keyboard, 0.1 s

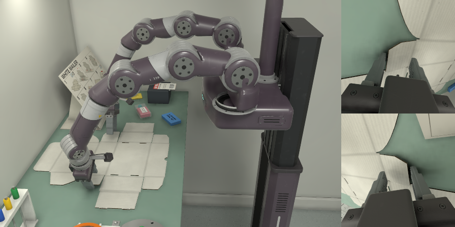R -274 773 1252, -3 91 -42, 7 42 91, 50. L -297 773 933, 3 91 42, 6 -42 90, 50. Base. Camera 1650, -1 48 88, 100 2 0

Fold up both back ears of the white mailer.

R> r6 s5 L> d1 r6 w5
